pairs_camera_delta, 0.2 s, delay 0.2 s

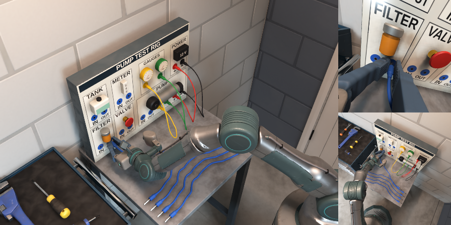R -215 114 1427, -64 -35 69, 74 -51 43, 13. Base. Camera 2057, 0 -70 -71

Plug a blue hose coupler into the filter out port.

position x=-2 y=-3 z=-3 rotation rx=+8.1 ry=-5.7 rz=+4.8 grip=-13 | base forward=+0 left=+0 turn_left=+0.0
